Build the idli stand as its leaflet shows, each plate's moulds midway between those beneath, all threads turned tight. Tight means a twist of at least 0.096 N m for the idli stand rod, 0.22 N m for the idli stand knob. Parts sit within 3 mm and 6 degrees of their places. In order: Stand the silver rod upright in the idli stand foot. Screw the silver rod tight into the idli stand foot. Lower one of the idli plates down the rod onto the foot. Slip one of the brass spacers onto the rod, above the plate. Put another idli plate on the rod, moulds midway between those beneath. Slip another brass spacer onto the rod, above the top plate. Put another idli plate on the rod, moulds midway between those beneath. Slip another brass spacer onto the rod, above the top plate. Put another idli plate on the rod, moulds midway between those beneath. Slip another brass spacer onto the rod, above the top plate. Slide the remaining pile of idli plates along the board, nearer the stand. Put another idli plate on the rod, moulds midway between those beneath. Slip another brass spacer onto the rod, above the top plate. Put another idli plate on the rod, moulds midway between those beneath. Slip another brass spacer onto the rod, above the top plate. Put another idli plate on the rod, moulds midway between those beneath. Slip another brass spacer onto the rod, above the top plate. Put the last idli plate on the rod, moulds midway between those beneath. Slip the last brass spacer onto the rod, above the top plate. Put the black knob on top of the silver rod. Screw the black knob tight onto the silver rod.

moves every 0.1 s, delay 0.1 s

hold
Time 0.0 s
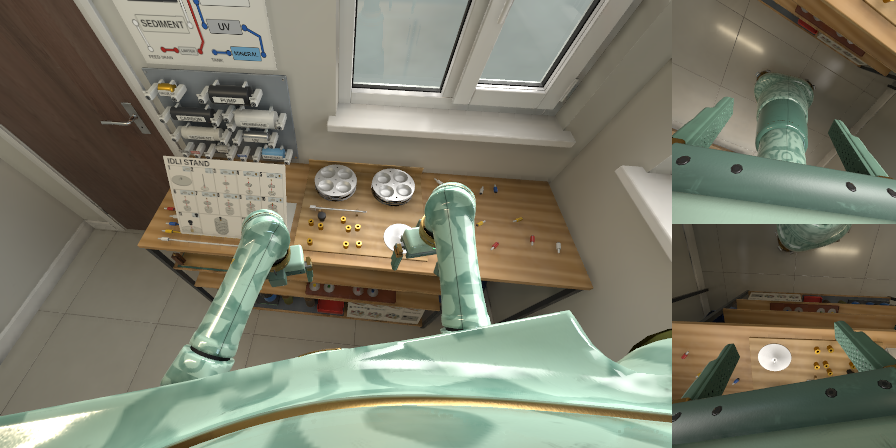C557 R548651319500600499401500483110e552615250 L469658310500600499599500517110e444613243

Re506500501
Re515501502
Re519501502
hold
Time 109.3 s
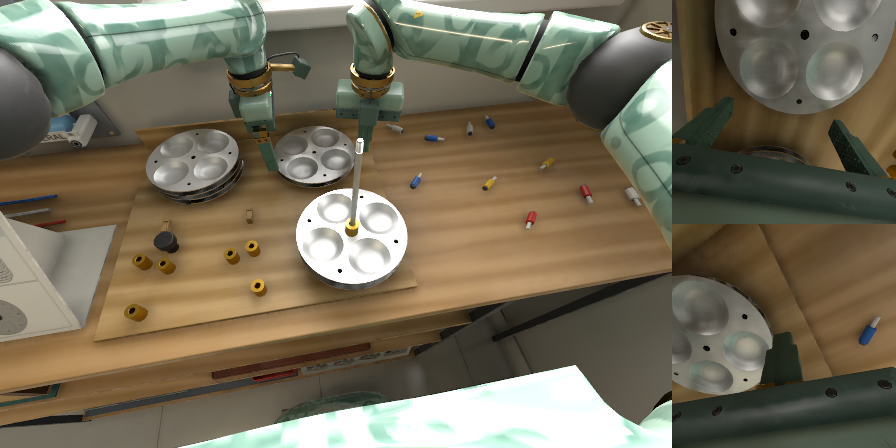C557 R514600359500600500600500491000e572538315 L468599359505600500515500401109e431530296

R498513499 L502513499
R497506499 L503506499
R495502500 L506502499
R493500500 L507501499
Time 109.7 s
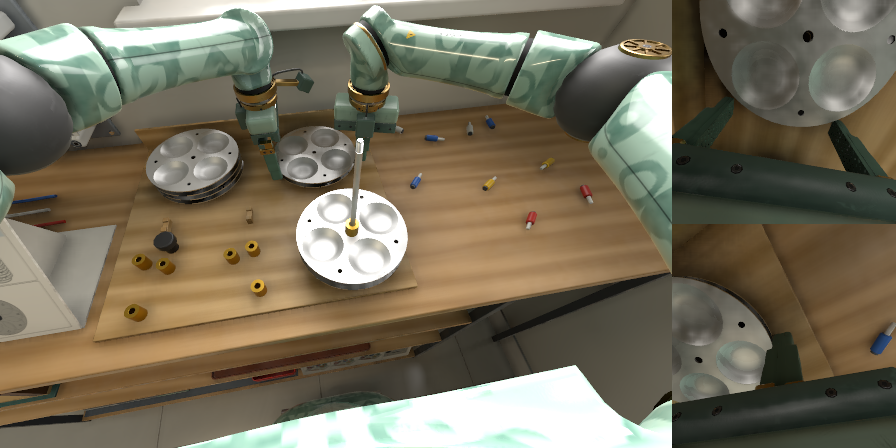C557 R513605359500600500600500491000e571542316 L469604359505600500515500401109e432534296

R495499500 L505499499
R495498499 L506498498
R495494499 L506494498
R496488498 L506489497
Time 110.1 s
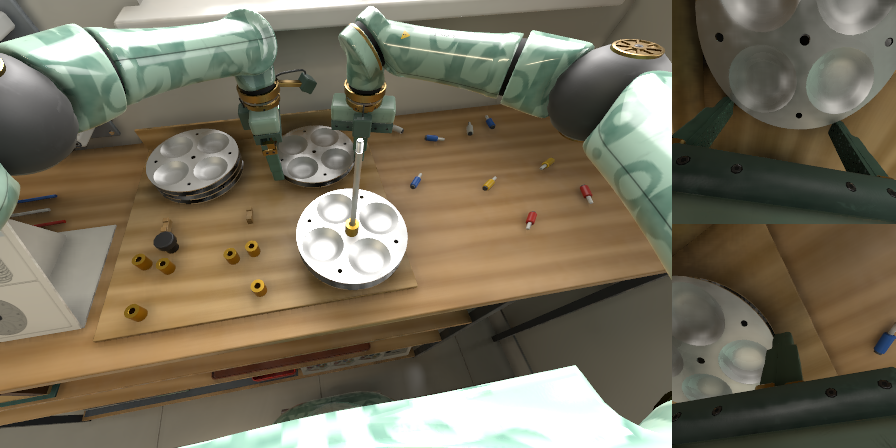C557 R512605359501600500600499490000e569542316 L469604359504600501515500401110e433534296

R497479494500498501500 L508480492500499498500
R499470490500497501500 L510472487500498498500e490475496
R500462486500496502500 L512464481500497498500e488468494
R502458482500495502500 L513459476500496498500e487465492
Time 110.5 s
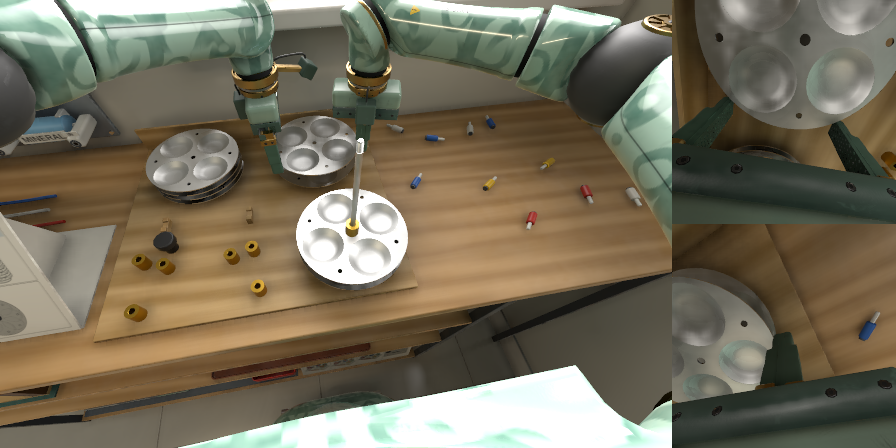C557 R513595357501600500600499492000e571537315 L470595356503600501518500402110e431527296

R503455480500494501500 L515455473500496498500e488463489
R502454479499494501500 L515455473500496498500e491465488
R502454479499494502500e505486498 L515454473499496497500e493467487
R502454479499494502500e510477493 L515454473499495497500e495468485
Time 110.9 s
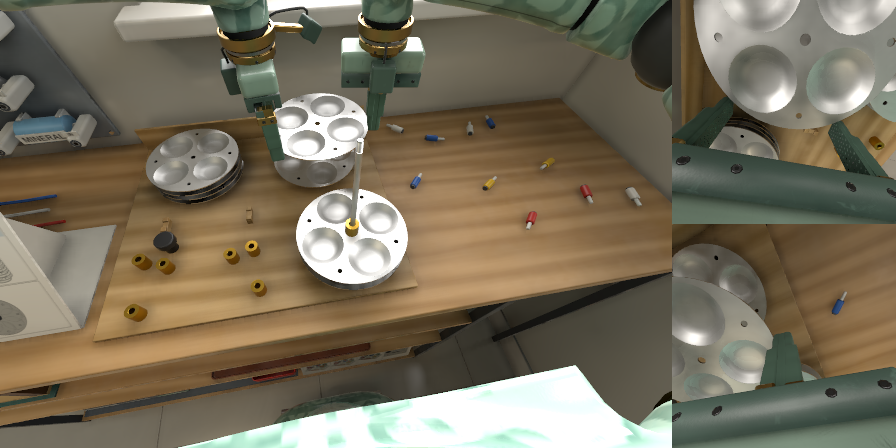C557 R516576350502600501600498500000e578526314 L474576345503600502525501403110e425511291

R503454479499494502500 L516454473500495497500
R502454478499494502500 L516454473500496497500e496477487
R502456477499494502500 L516456471500495498500e496478486
R503462475499493501500 L517462469500494498500e499476484
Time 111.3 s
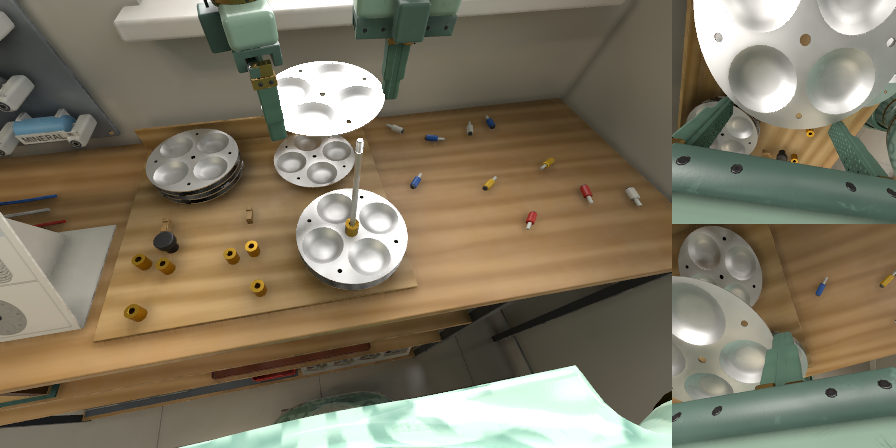C557 R519557342501600501600499507000e583515310 L478557334503600502532501405110e423498284

R504471471499492501500 L519471464500494497500e499476483
R505481467499491502500 L521481459499493497500e497482485
R506490465499490502500 L523490456500492497500e496487488
R507496463498490502500 L524495454500491497500e498488489
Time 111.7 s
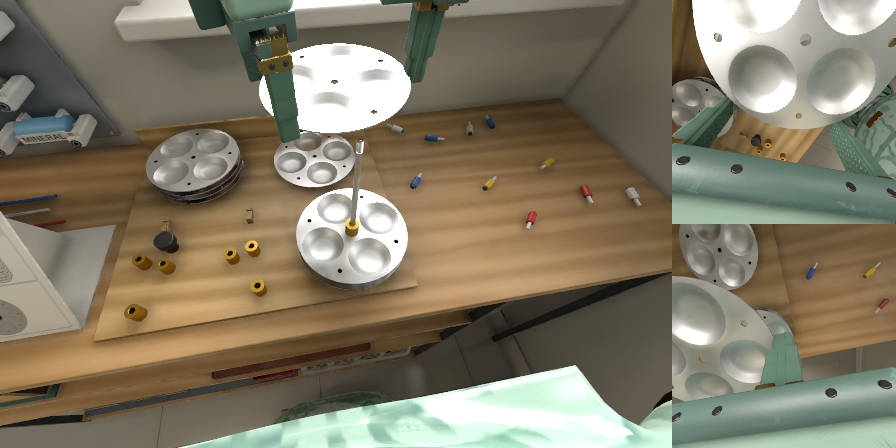C557 R524546330501600502598498518000e588508305 L483547317502600502543501410110e421488277

R506498464498490502500 L523498456500492497500e499492493
R504499467499491501500 L521498461500493497500e501494495
R502499475498493501500 L517498472500495497500
R499499483498495502500 L514498482500497497500
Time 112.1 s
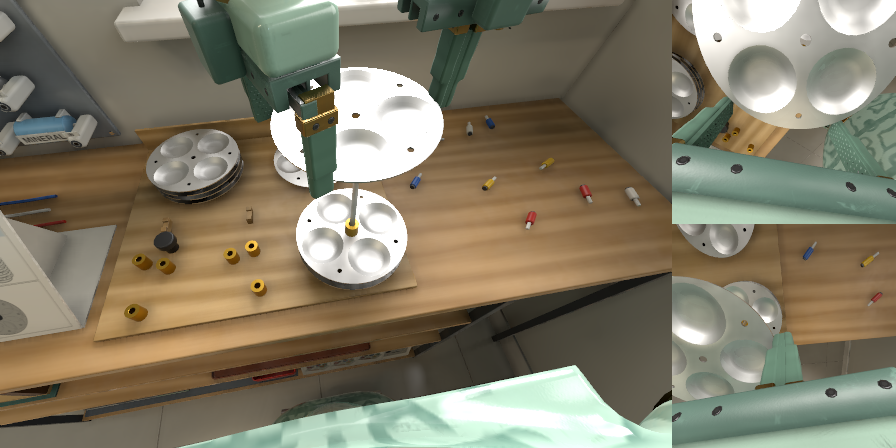C557 R528546317502600502595498530000e596508302 L489547300502600502554501416110e421484273

R497499490 L510498492
hold
hold
R494500496
hold
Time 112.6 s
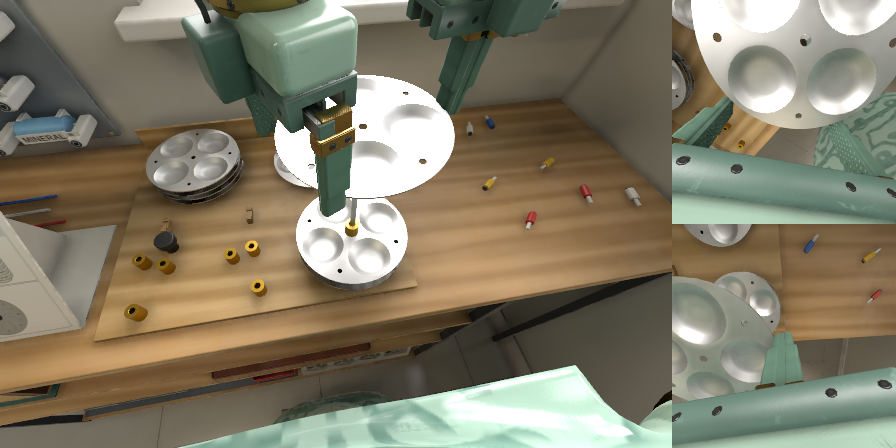C557 R529546315501600501594499533000e597509301 L491547296502600502556500417110e422482272

R495500496 L507498501
R494502495 L506500500
R494504494 L506503500
R494505495 L506503500
R494504496 L506502501502501497500
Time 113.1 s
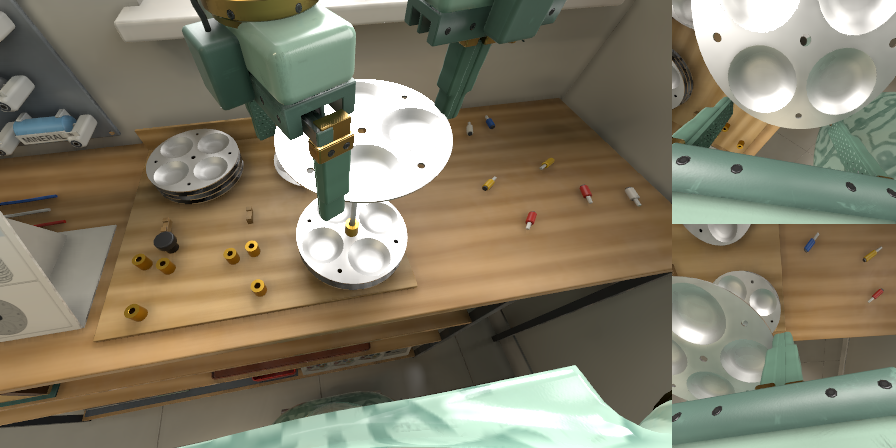C557 R528547314501600501595498533000e597509301 L490549295502600501556500417110e422483272

R495505496 L507503501
R495506496 L507504501
hold
R494501497 L506499502
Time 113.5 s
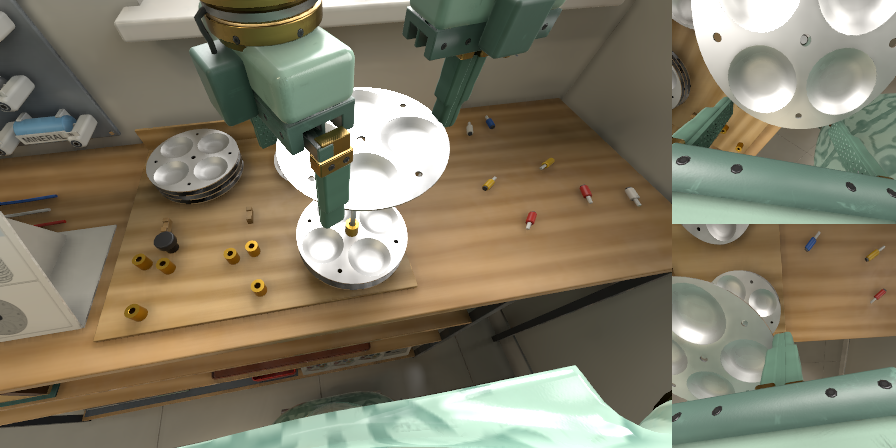C557 R528549314501600501595498533000e598511301 L491551295502600502556501417110e421483273

hold
R495500496
R495501496
R495504497 L507501502
R495507497 L507505502
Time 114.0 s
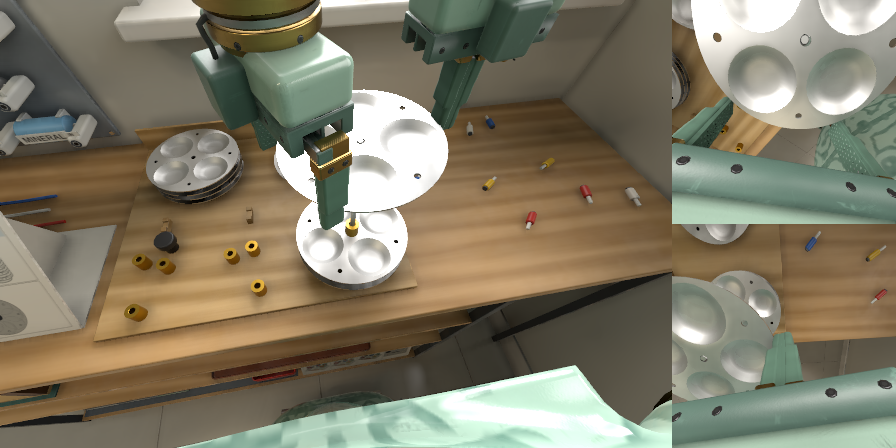C557 R528550314501600501595499533000e598511302 L490551295502600502556501417110e421484273

R494508497 L506507502
R494507496 L506506501
R495504496 L507502501
hold
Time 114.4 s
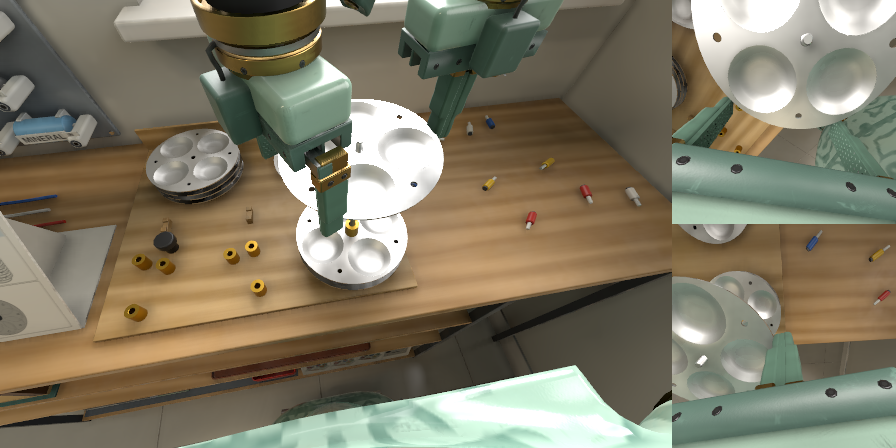C557 R528553314501600501594499533000e598513302 L490555295502600502556500417110e421485274

hold
hold
R495509495499501502500 L506506503501504497500
R496520493499504502500 L505517504501506497500
